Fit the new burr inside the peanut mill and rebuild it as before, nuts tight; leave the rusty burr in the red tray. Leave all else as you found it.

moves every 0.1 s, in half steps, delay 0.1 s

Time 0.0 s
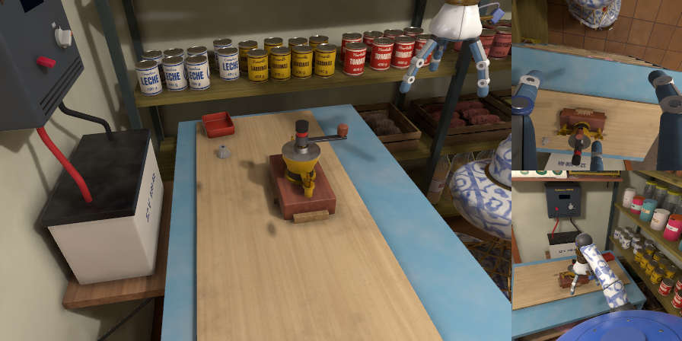C536 R596574428500600500477500403142t500418647i571541647m429541647e660552457

hold
B503499503
B509495511
B518491523
B527487534
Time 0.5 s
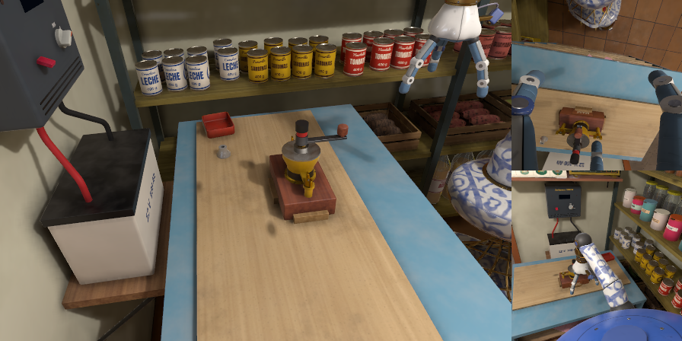C536 R595574427500600500480500402142t500418647i571541647m429541647e657552458

B535484542
B541482549
B545480554
B546480556
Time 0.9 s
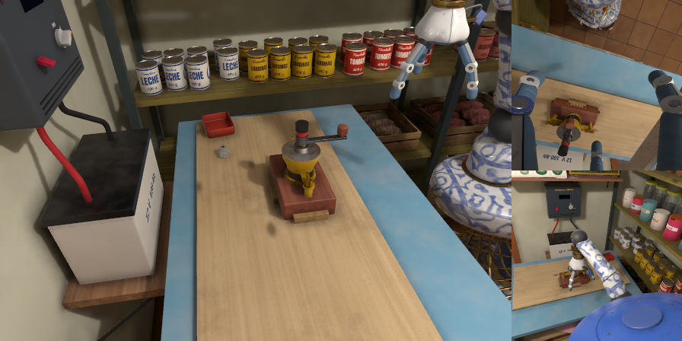C536 R587574423500600500492500400142t500418647i571541647m429541647e648552461

B545480555
B542481552
B537483546
B530486537
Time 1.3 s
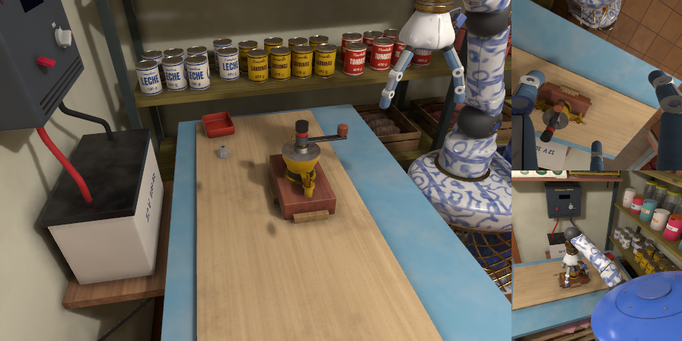C536 R577574416500600500509500400142t500418647i571541647m429541647e629552464

B523489528
B513494516
hold
hold
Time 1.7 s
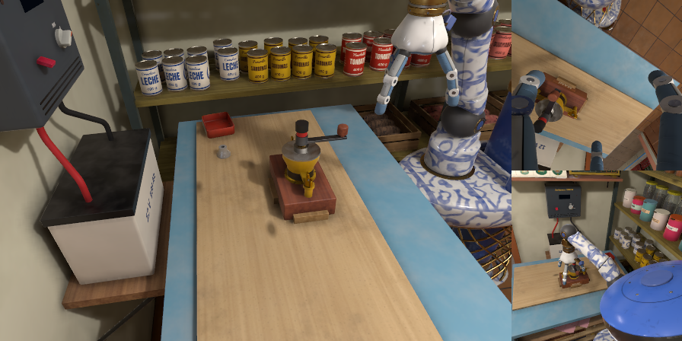C536 R574574414501600500514500401142t500418647i571541647m429541647e623552464

hold
hold
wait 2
R500496500
R500486500e500486500
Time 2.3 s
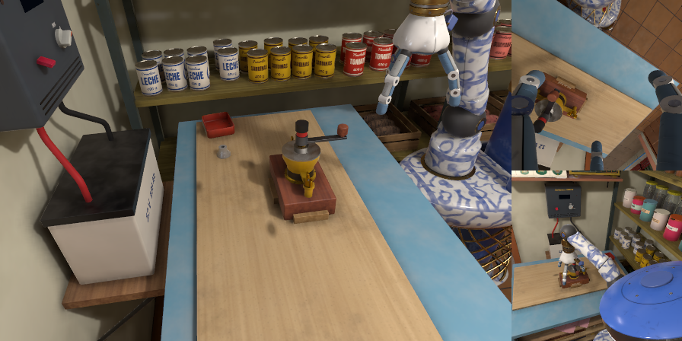C536 R575574414500600500514500401142t500418647i571541647m429541647e623552464

R500476500e501472502
R500464500e501460502
R500456500e499458498
R500446500e496458495
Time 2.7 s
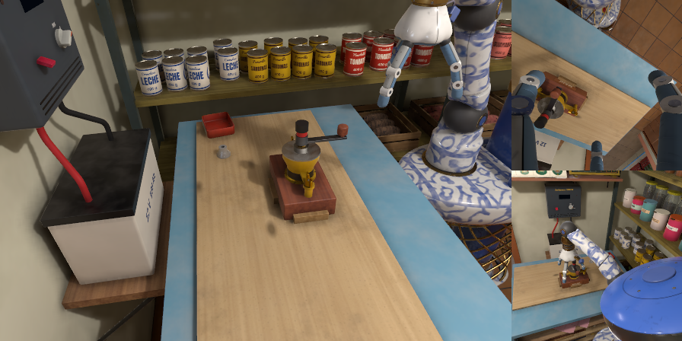C536 R575568413500600500514500401142t500418647i571541647m429541647e623545464

R500446500e495460494
R500454500e497460497
R500458500e499458498
R500456500e500458500
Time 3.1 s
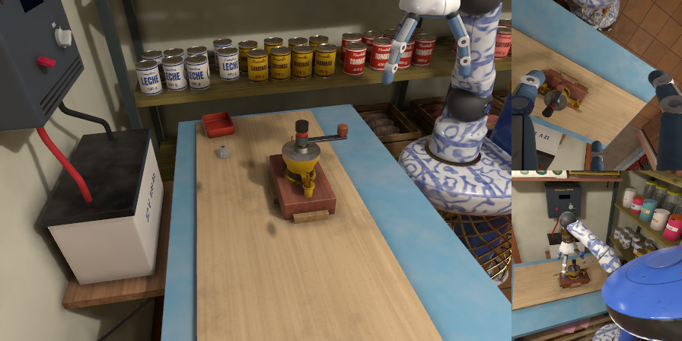C536 R575558413500600500514500401142t500418647i571541647m429541647e623539463

R500456500e500458500
R498458501e501458502
R498458501e500458500
R500460500e501456502
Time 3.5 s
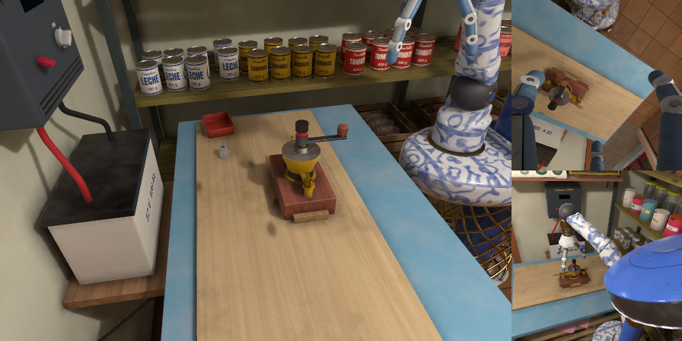C536 R575549414500600500514500401142t500418647i571541647m429541647e622530463

R500458500e501456502
R500456500e501456502
R500456500e500458500
R500458500e500458500
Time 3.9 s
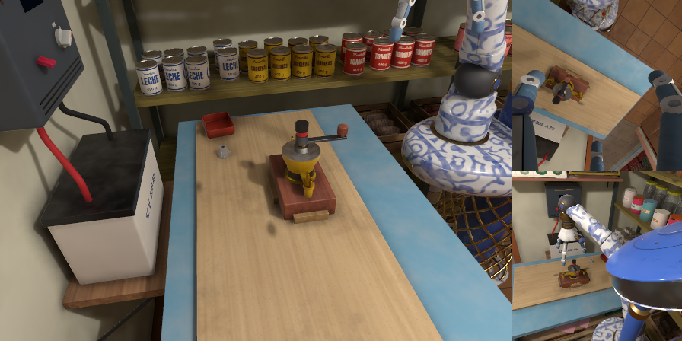C536 R575540414500600500514500401142t500418647i571541647m429541647e622520463

R500456500e500458500
R500458500e501456502
R500458500e501456502
R501458502e501456502
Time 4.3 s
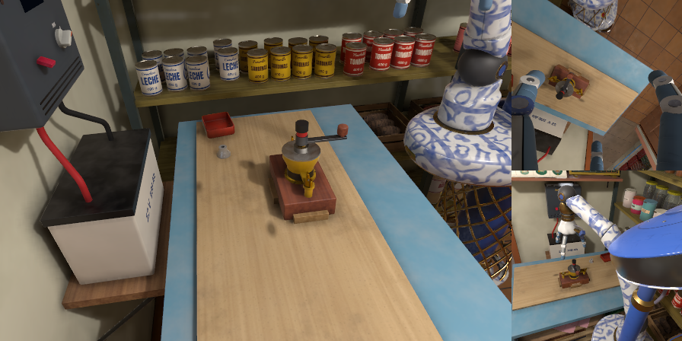C536 R575530413500600500514500401142t500418647i571541647m429541647e623509463

R501462502e503456503
R500472500e507456508
R500484500e505470506
hold
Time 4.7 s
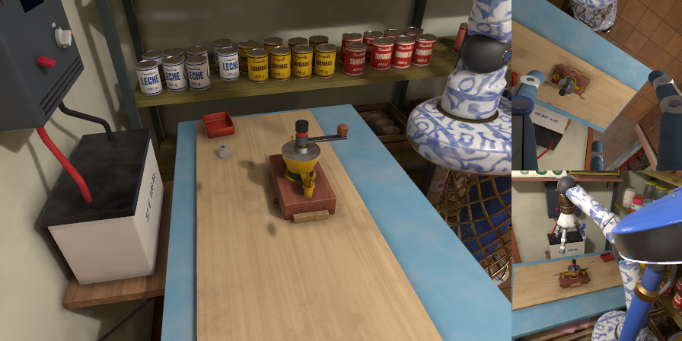C536 R575523413500600500514500401142t500418647i571541647m429541647e623501464

hold
R489502502500502500500t500502500i499499500m501499500
R474506507500504500500t500507500i494497500m506497500
R452516512500510500500t500512500i490494500m510494500
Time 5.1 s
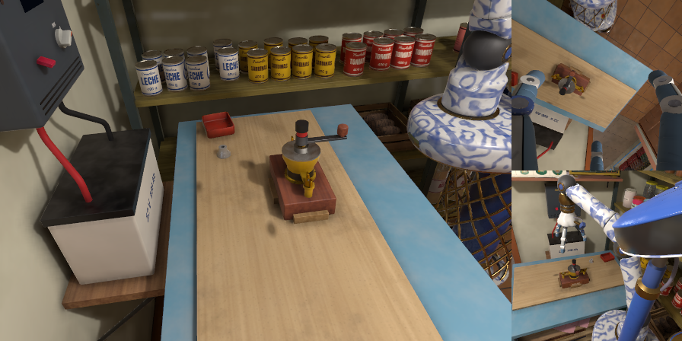C536 R574523414500600500514500401142t500419647i571541647m429541647e623501464

R432528517500514500500t500511500i490495500m510495500
R416540520500518500500t500509500i491495500m509495500
R408550522501520502500t500506500i491495500m509495500
R407558521501520502500t500505500i491494500m509494500
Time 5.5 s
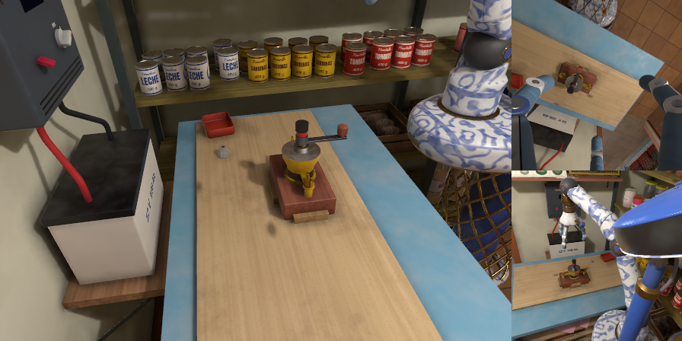C536 R561529417501600500504500400121t500432647i559534647m441534647e615504462

R411564520501522502500t500505500i491495500m509495500
R416572520500522503500t500506500i491495500m509495500
R424576519500520503500t500507500i491495500m509495500
R432584517498520501500t500508500i490494500m510494500
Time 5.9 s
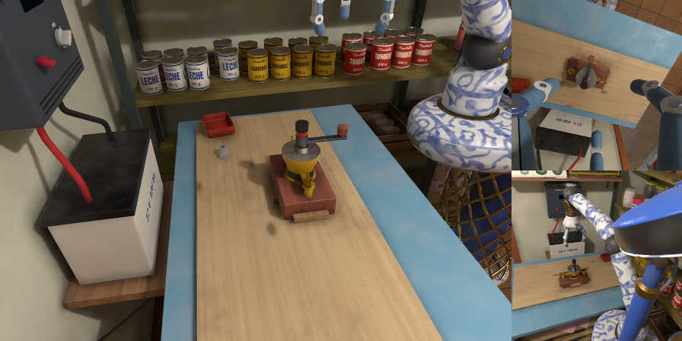C536 R540544422500600500487500401098t500439647i548528647m452528647e603512461

R440592513500522500500t500508500i490494500m510494500
R451598511501522502500t500508500i490494500m510494500
R463598509500520503500t500508500i490494500m510494500
R478586506500516503500t500508500i489494500m511494500
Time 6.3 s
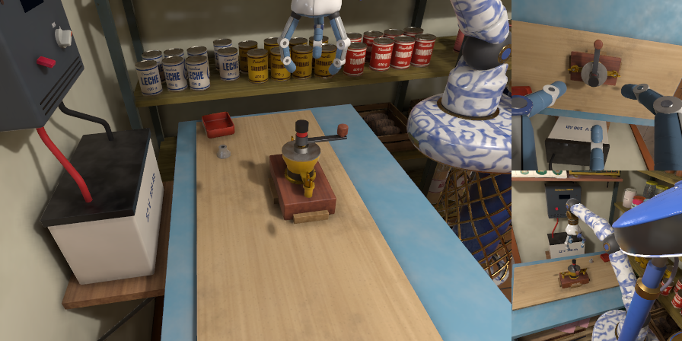C536 R528565424501600500471501404074t500449647i536521647m464521647e597516462

R490570504500514503500t500511500i489494500m511494500
R497548503498510501500t500512499i495497499m505497499
R498530501498506501500t500513499i495497499m505497499
R498514501t500513500
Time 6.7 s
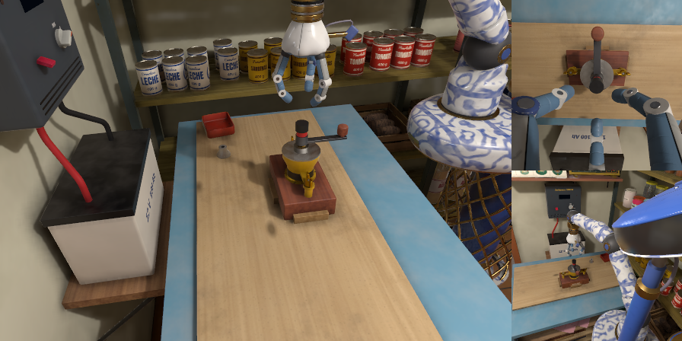C536 R525578425500600500463500407052t500460647i526515647m474515647e597516463

Rt500509497i485491494m515491494
Rt500501500i499499500m501499500
Rt500501500i500500501m500500501
R502500499500506500500t500515496i488493494m512493494
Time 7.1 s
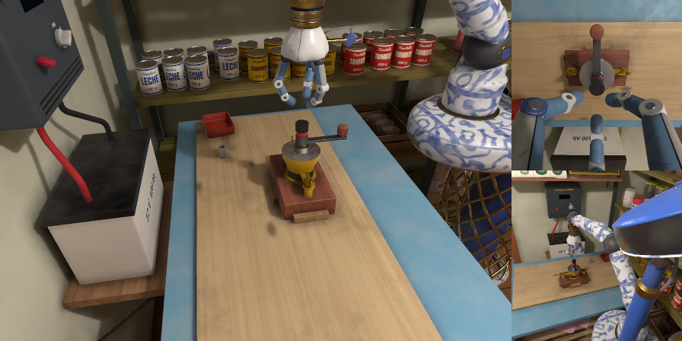C536 R525579425500600500462500408030t500472645i517510644m483510644e597516463

R502502499500542500500t500502501i504502501m496502501
R500504500500582500500
R500506500500602500500i510506504m490506504
R500508500500604500500
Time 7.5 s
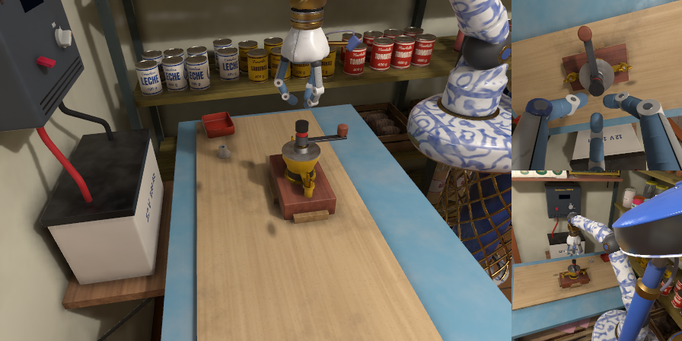C536 R525580425500600500429500429034t500474646i521512645m479512645e598516461

R501508502500606500500
R501508502500606503500
R500506500500606503500
R500506500498606501500
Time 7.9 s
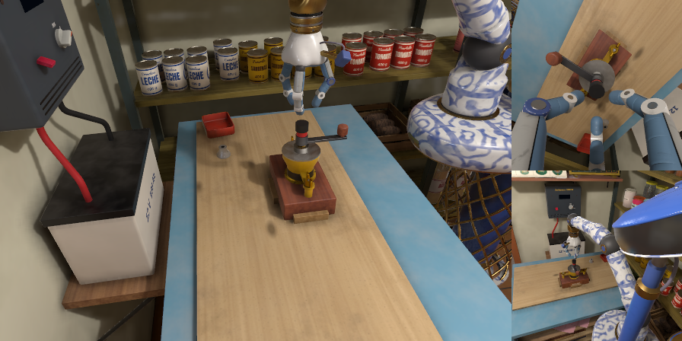C536 R525582425500600500400500499039t500472647i524514646m476514646e600516458

R500508500498604501500
R501508502500604500500
R501506502500604500500
R500506500498606501500
